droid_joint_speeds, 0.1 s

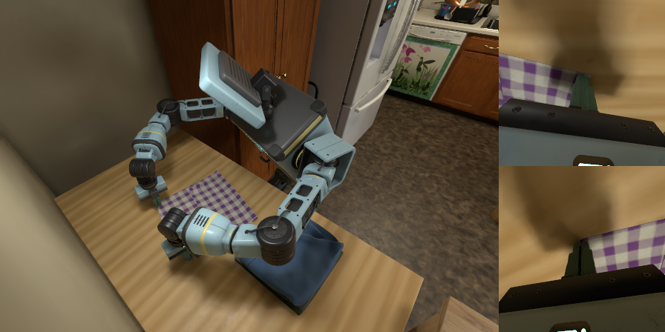R joints 127 24 -102 80 95 -81 143, 594 -133 814, 1 -1 -100, -100 -3 -1, 2. L joints 127 30 -101 85 -86 80 -31, 583 158 814, 1 -1 -100, 100 7 1, 0. Torso joints 318. Base. Camera 609 633 1644, -38 -61 -69, -84 55 -2

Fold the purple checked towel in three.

[0.00, 0.01, 0.00, 0.01, 0.00, 0.00, 0.01, 0.96, 0.05, -0.12, 0.07, -0.28, 0.26, 0.28, -0.24, 0.97, 0.000, 0.000, 0.000, 0.00]
